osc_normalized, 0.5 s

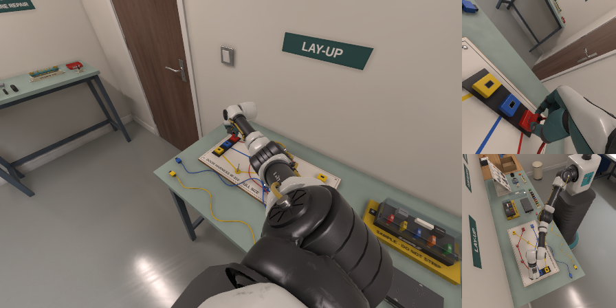R 495 -673 58, -3 -27 -96, 100 -3 -2, 6, tips 16 32 124, 16 62 125, 7 45 62, -10 43 56, -22 42 51. Base. Head -52 45. Camera 42 -70 680, 43 -55 -72, -79 -62 0

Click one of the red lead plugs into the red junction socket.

[0.000, 0.000, 0.000, 0.000, 0.000, 0.000, 1.00, 0.010, 0.071, -0.040, 0.013, -0.070, -0.044, 0.000, 0.006, -0.003, 0.000, -0.001, -0.008, -0.001, 0.005, 0.001, 0.000, 0.000, 0.000, 0.000, 0.000]
